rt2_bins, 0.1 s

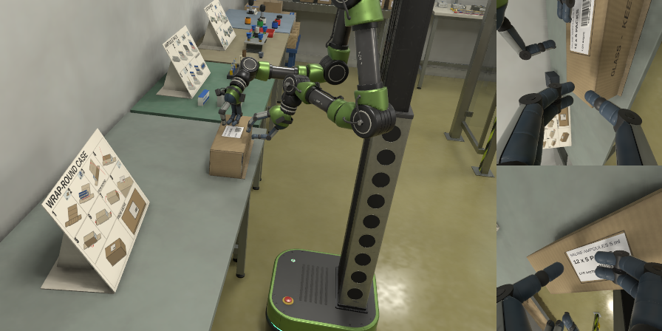R 471 19 141, 11 32 -94, -31 -89 -34, 40, tips 0 -29 129, 12 28 131, -12 28 131. L 361 100 166, 80 9 -59, -59 1 -81, 15, tips 0 17 146, 12 -15 147, -12 -15 147. Base. Camera 163 1673 908, 11 -87 -49, -98 -16 6

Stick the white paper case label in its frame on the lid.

0 123 136 126 128 128 130 174 128 128 128 128 128 128 128 128 128 128 131 130 128 128 128 216 128 131 129 128 125 128 128 125 128 128 128 128
